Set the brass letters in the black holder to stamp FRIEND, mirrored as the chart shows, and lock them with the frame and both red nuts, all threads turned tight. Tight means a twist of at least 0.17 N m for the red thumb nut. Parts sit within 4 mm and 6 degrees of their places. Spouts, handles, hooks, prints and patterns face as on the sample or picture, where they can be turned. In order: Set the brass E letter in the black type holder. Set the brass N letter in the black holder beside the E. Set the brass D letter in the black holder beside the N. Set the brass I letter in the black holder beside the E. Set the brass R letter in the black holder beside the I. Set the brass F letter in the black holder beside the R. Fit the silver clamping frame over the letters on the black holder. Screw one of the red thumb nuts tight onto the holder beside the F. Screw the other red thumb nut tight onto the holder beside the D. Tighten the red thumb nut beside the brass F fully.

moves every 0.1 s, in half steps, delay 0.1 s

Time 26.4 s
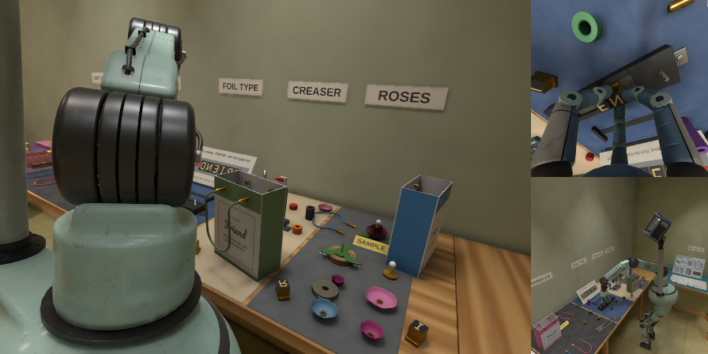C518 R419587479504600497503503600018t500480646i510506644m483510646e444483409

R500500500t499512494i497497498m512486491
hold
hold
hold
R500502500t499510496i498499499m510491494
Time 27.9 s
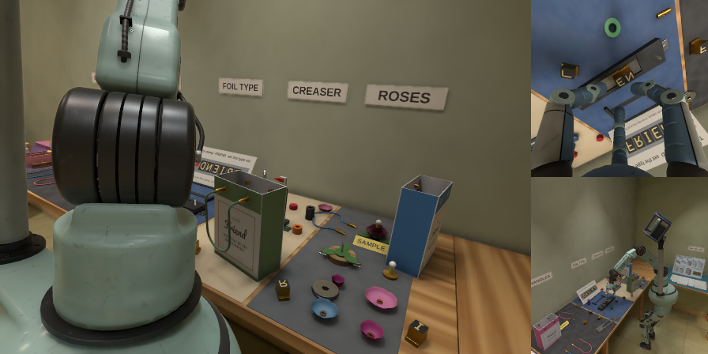C518 R425568467495597524505476597041t500471646i524514646m475515646e452454393

R550494401510502504500i501501500
R550500403496502500500
R552502402490504498500
R554502401487504495500
R552500402485504495500
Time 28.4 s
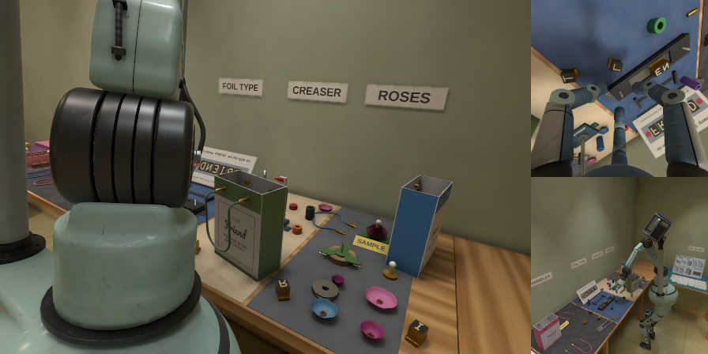C518 R439566441493595531509470595042t500471646i526515646m475515646e462437374

R553500404485504495500
R551502405482504494500
R552504407475504491500
R550506412462502488500
R545512421460502487500
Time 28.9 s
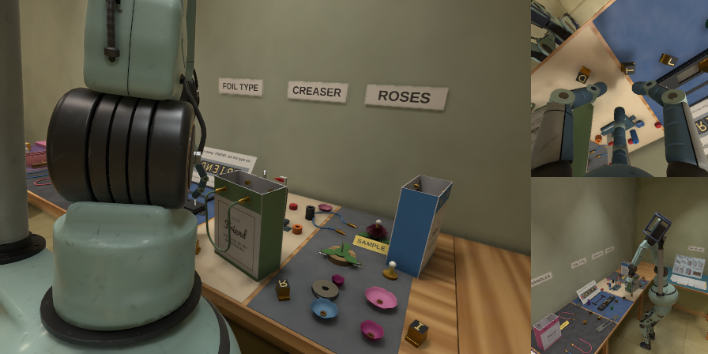C518 R454566414499599514511486598042t500471646i526515646m475515646e468431362

R536520435467502488500
R525524455477502492500
R512524478
R505516491
hold
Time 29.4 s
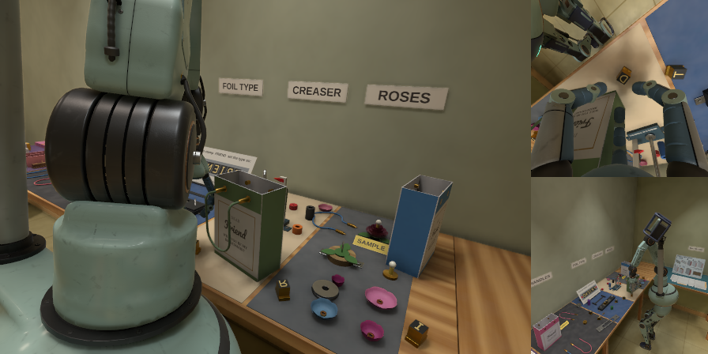C518 R461572401506600493512506599042t500471646i526515646m475515646e469432365

hold
R500502500
R498510501t500502499i497498499m503498499
R498518501t500506498i492495497m508495497
R499534503499502498500t500502500i497499500m502499500
R501548502499506498500t500505499i493496498m507496498
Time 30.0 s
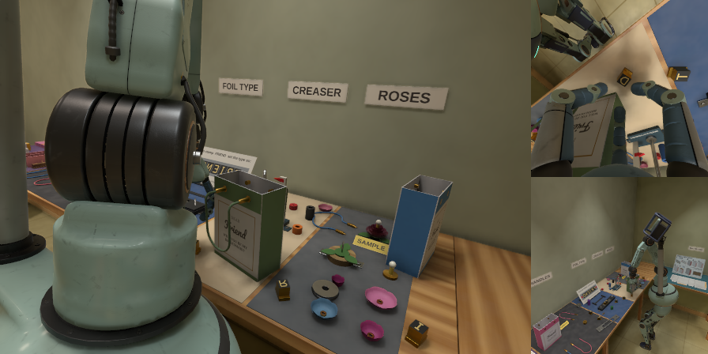C518 R461574401506600493512507599036t500473645i523513645m478513645e469434368

R498552501t500497502i504502502m496502502
R500548500501502502500
R500540500501502502500i505503502
R500532500t500499500
R500522500
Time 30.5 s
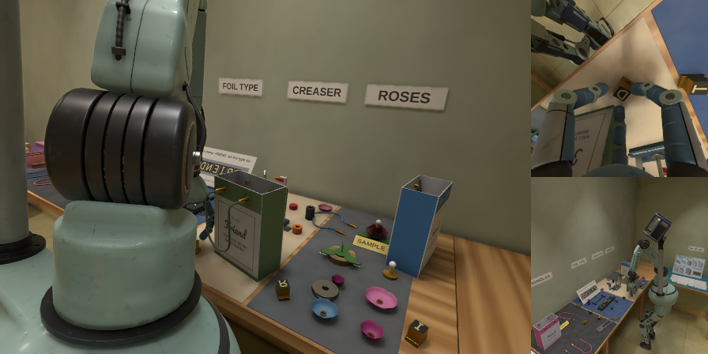C518 R461587401506600492515507599038t500472647i524513646m477513646e467442381

R500512500
R500504500
hold
hold
Rt500510500i495498500m509495500
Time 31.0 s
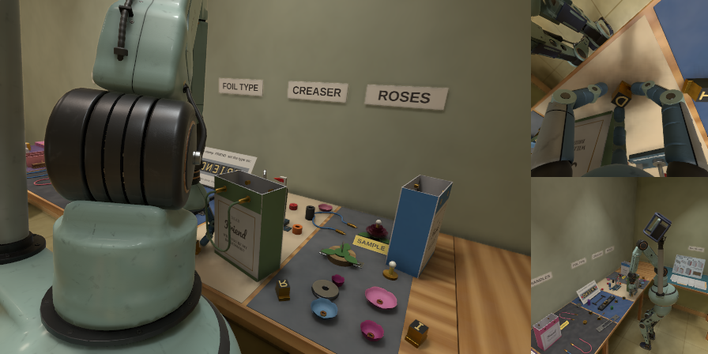C518 R461590401506600492515507599039t500472646i524514647m476514646e467444384

hold
Rt500505500i495497500m505498500
Rt500503500i495497500m499501500
Rt500502500i497498499m503498499
Rt500506498i493496496m509495496
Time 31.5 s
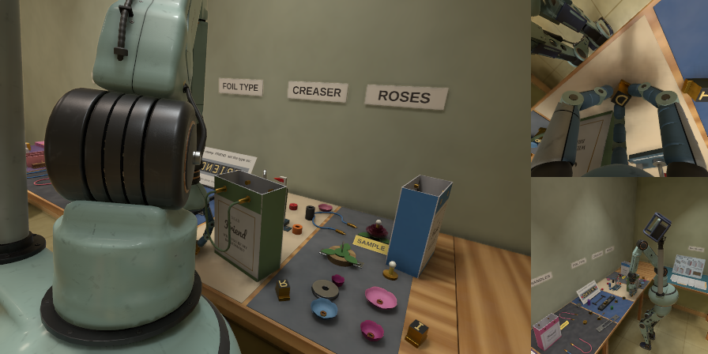C518 R461590401506600492515507599026t500481647i519511647m481511647e467444384

Rt500509495i488493493m516491492
Rt500511494i484492491m518491490
Rm517492491
Rt500508496i485494493
hold
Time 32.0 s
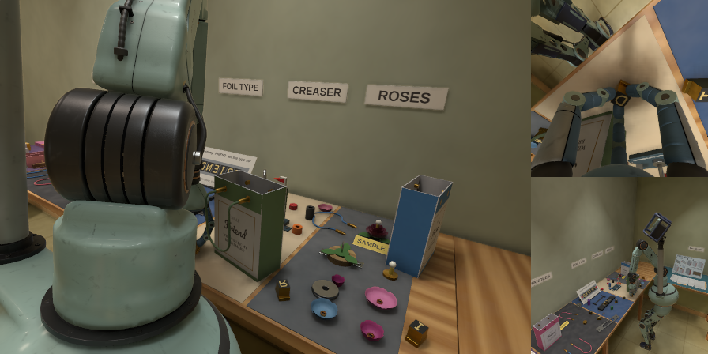C518 R461590401506600492515507599019t500485645i518508645m483508646e467444384

hold
R500488500
R500474500
R499452503
R497434508503502501500
R486424523512514504500
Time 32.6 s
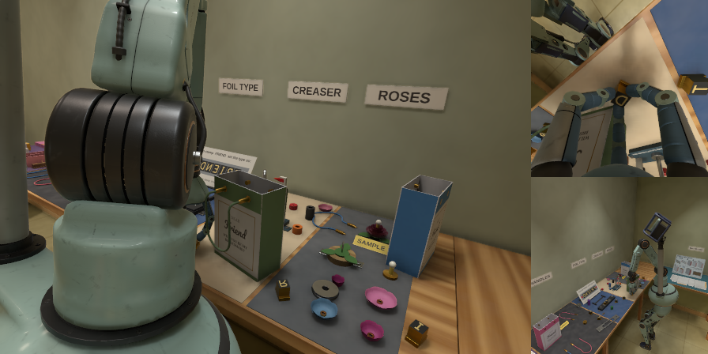C518 R461585401506600492515507599019t500485645i518509645m483508646e467440379

R475426539523526508500
R469444550531538511500i484495493
R464464559532548515500
R460480569526552515500
R456492575517554515500
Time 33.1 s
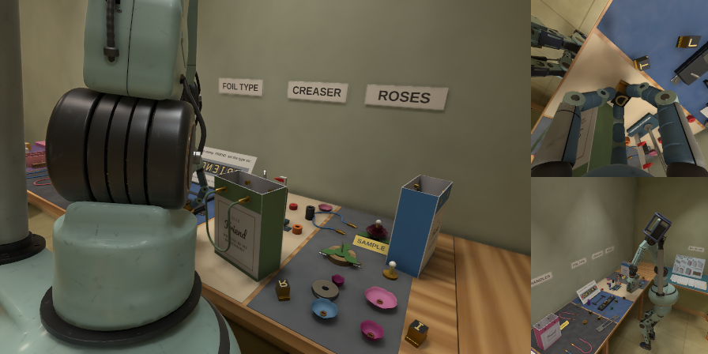C518 R453567415498599516547487587019t500485645i518509645m483508646e468431363

R453498578511556515500m518493491
R453500578508556518500
R454500578509558520500
R454500578509558520500
R454500576507556521500
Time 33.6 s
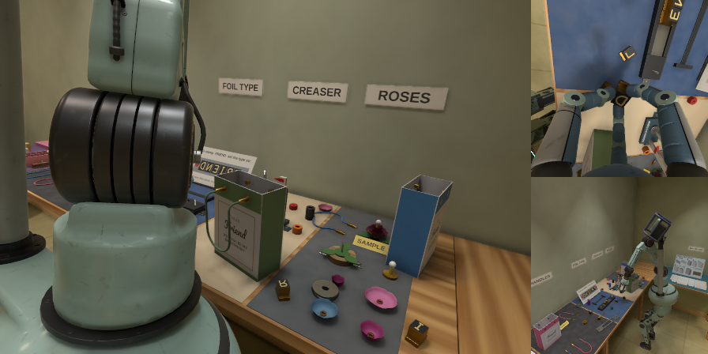C518 R441567434494596526583491554019t500485645i518509645m483508646e463435371

R454500576505554522500
R454498578502554521500
R453498580500556522500
R453500578499556522500
R454502578495554519500t500507497i484496493m519494491
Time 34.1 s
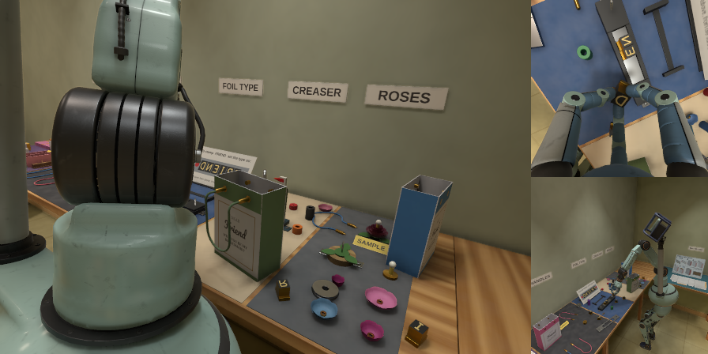C518 R428567456491594532600508504019t500485645i518509645m483508646e457443382

R458504576482552514500
R459508573469548509500
R461518568462542503500
R465528562460534497500
R474540546466522497500
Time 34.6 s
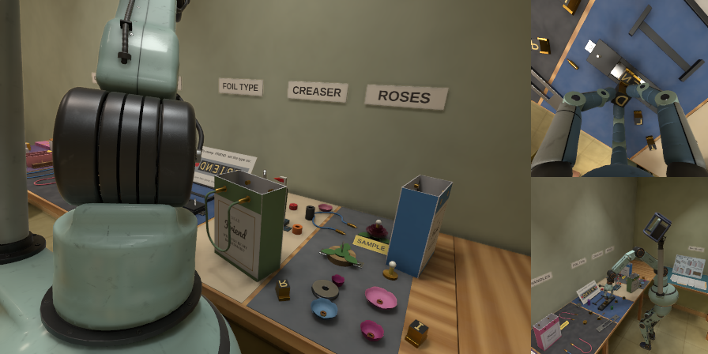C518 R417569475493599515589513456019t500486645i518509645m483509646e449461398

R484548529477512497500i483496492
R494540516
R498528505m519494490
R500512500t500506497
hold
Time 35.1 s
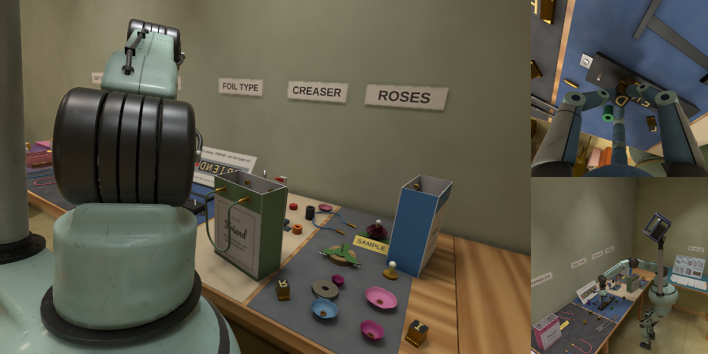C518 R413581482497600496583501445019t500486645i518510645m483509646e443484409

hold
hold
R502502499
R504506498499498498500
R506506498
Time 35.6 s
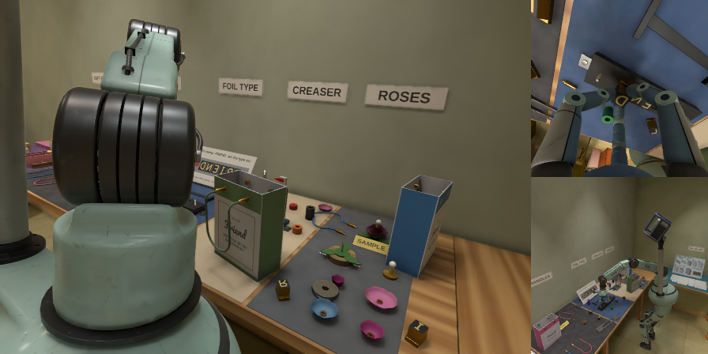C518 R413582482497600497584501445019t500486645i518510645m483509646e443484409

R504506498497496499500
R506506500
R506506500499498498500t500505498
R504506498m520494490
hold
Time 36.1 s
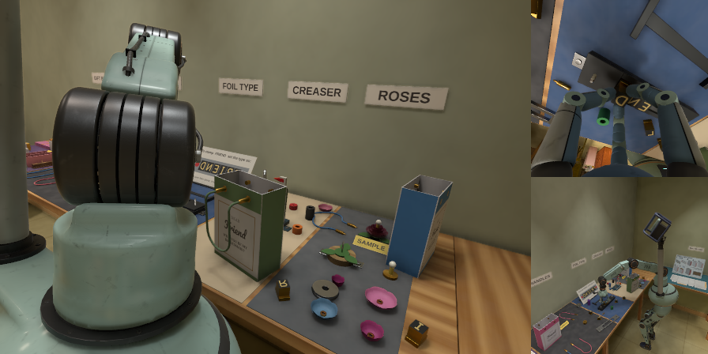C518 R415584481498600495585499447019t500486645i518509645m483509646e443486410

R500504500
R500504500
R500506500
R500508500
R500508500
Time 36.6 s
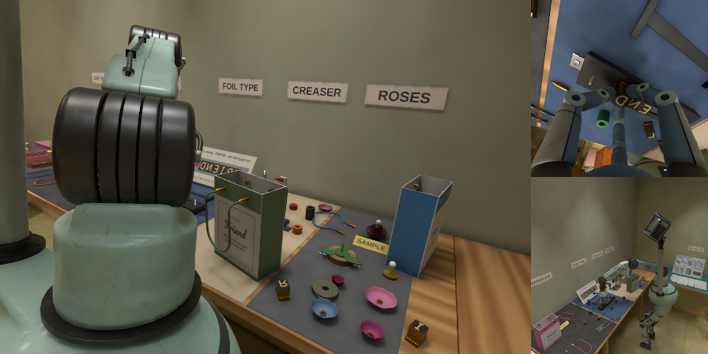C518 R414585481498600495585499447019t500486645i518509645m483509646e443487410

R500508500
R500510500
R500510500
R500504500i483495492
hold
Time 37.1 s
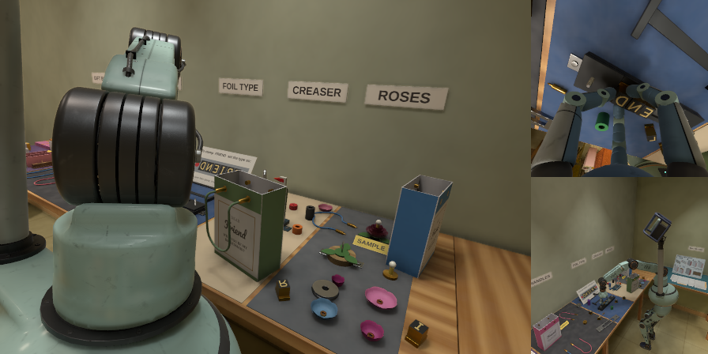C518 R414587481498600496585499447019t500486645i517510645m483509646e443487410

hold
R500500500
Rt500504498m520495490
Ri483496492
hold
R500500500
hold
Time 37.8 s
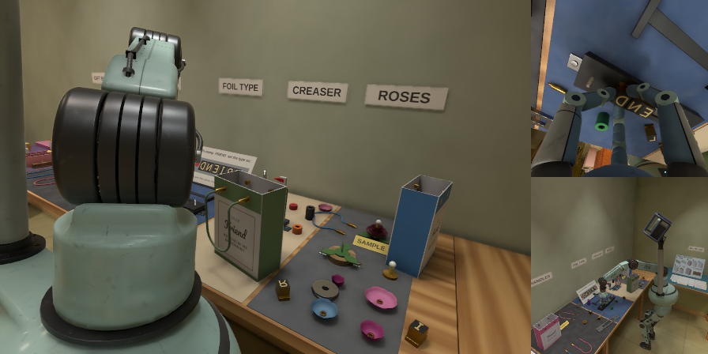C518 R414587481498600495585499447019t500486645i518510645m483509646e443487410

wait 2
Rt500503499i487496494m516494492
R500502500t500501499i495499498m507498497
R501494502t500499500i501500500m499500500
R501480502t500497500i502502500m498502500
R498458501t500495500i503503500m496503500
R499440498t500483501i513508500m487509500
R500438500t500474502i520512501m480512501
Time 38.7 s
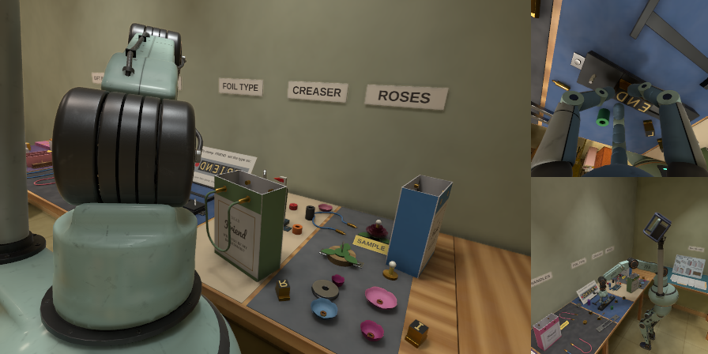C518 R414582481498600495585499447025t500483645i520511646m481510646e443485409

R500446500t500478501i515509501m484510500
R500462500i509505500
R500476500
hold
R500498500t500499500
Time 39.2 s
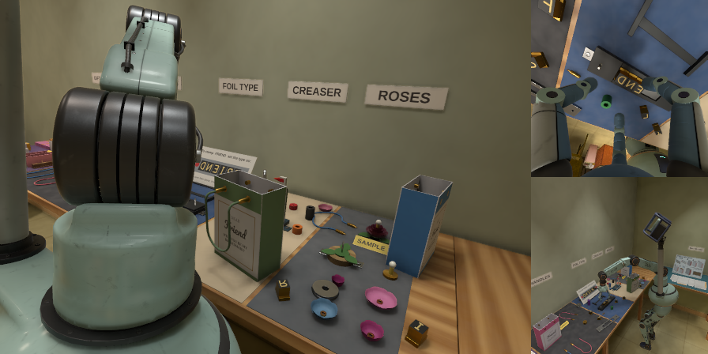C518 R414569481498600496585499447072t500456646i539522646m462522646e444478407

hold
hold
B500502500
B498506500
B496512500
B493518500
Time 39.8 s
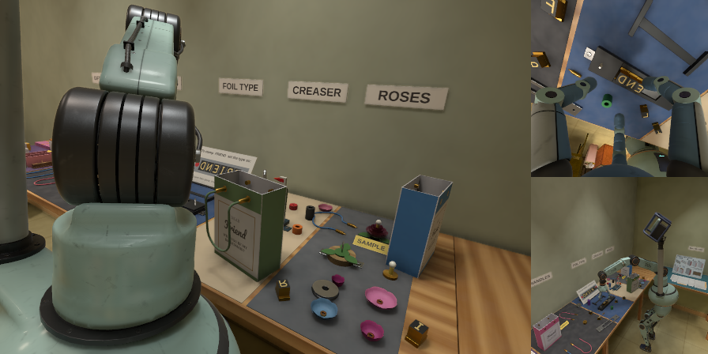C518 R414569481498600495585499447073t500455646i539522646m461522646e443478407

B492524500
B490529500
B489532500
B489534500
B489534500
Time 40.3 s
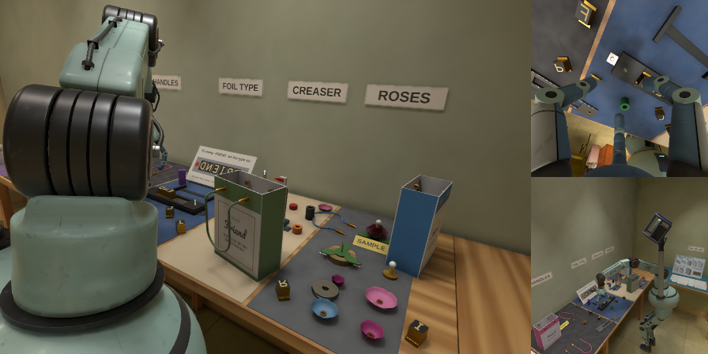C518 R400569485498600495585499447073t500455646i539522646m461522646e429478410

B489534500
B489532500
B490529500
R500500500 B491525500
B493520500
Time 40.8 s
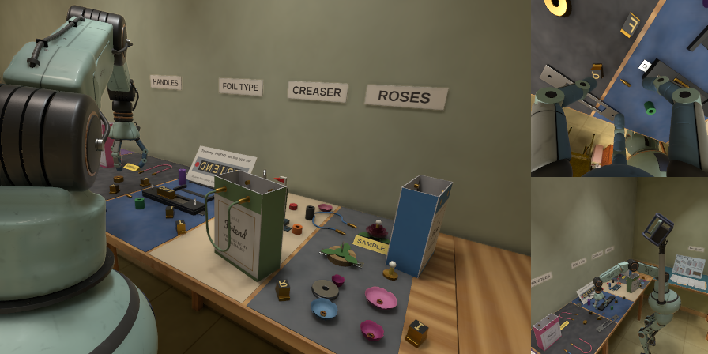C518 R381569489498600495585499447073t500455646i539522646m461522646e411478415

B495514500
B498508500
hold
hold
hold
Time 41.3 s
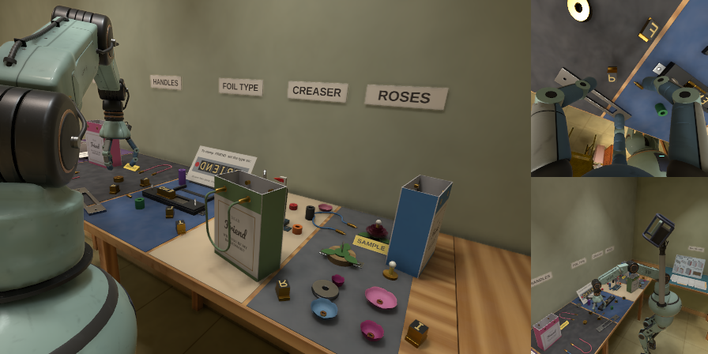C518 R374569491498600495585499447073t500455646i539522646m461522646e404478417

hold
hold
hold
hold
R502486499503500501500t500510500i491495500m509495500
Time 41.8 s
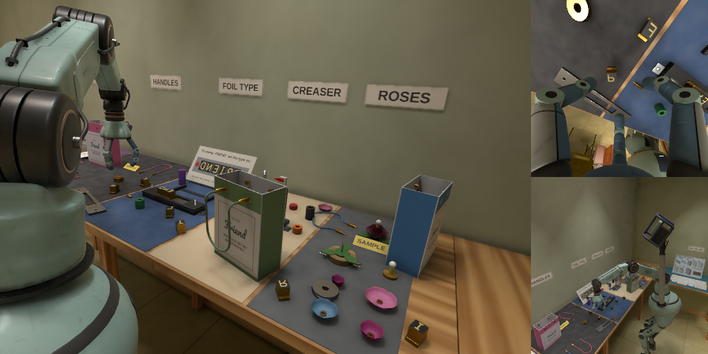C518 R374569491498600495585499447073t500455646i539522646m461522646e404478416

R501470497507500501500t500512500i490494500m510494500
R504452494519500505500t500512500i490494500m510494500
R511436489534500508500t500501500i498499500m502499500
R522422480544502512500t500506499i492496498m508496498
R533416469548502510500t500501500i498499500m502499500
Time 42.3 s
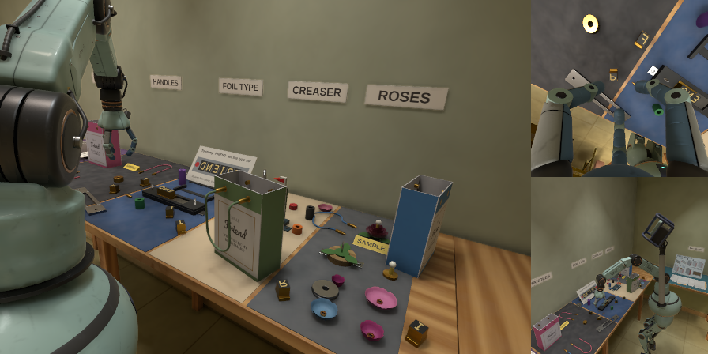C518 R376557490494599514585513448051t500467646i529517646m471517646e407464409

R548418458533502506500t500506499i493496498m507496498
R558428452512504502500t500501501i500500501m500500501
R568440450502504499500t500504499i496497499m505497499
R574452445499504498500t500499500i502501501m498501501
R580462438497506497500i501501501
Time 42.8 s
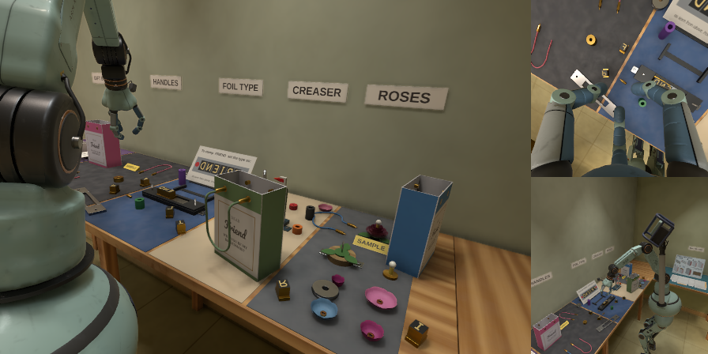C518 R391537478491593535582527450038t500472646i524513645m477513646e420439386

R581472435496506495500t500498501
R583482435498506494500
R586488436498506494500
R586494436496506495500
R585498434495504493500
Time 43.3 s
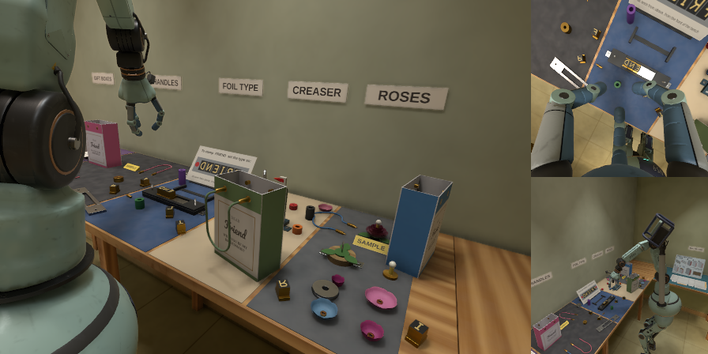C518 R414531461496594534580524445043t500470647i525515647m475515646e429429367

R584500437497504493500
R586502436497506493500
R585504434497506493500
R585504434497506493500
R586504436497506493500
